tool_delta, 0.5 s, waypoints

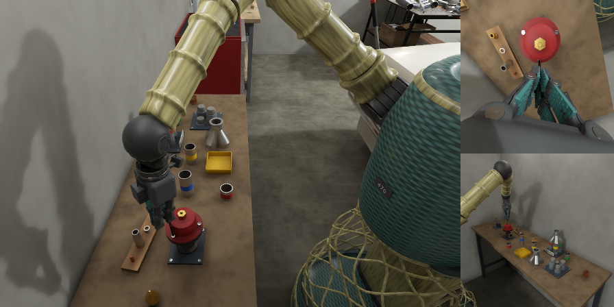R -165 529 392, -4 100 -3, 68 0 -74, 4. Camera 735, 0 64 76, 100 0 0

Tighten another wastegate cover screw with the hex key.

R499500505500500500496
